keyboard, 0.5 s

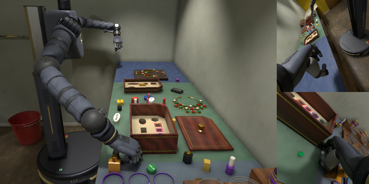R -21 514 552, 5 100 0, 99 -5 10, 4, tips 17 31 106, 19 57 108, 6 44 74, -10 41 66, -21 39 60. L -187 352 1724, 1 100 -5, -16 5 99, 16, tips 17 -25 106, 17 -69 107, 6 -43 74, -10 -40 66, -22 -39 60. Base. Camera 1290, 1 39 92, 100 -2 0

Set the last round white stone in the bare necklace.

R> r11 x4 thumb 0 2 -3 index 0 -1 -2 middle 0 0 -5 ring 0 0 -5 little 1 1 -5
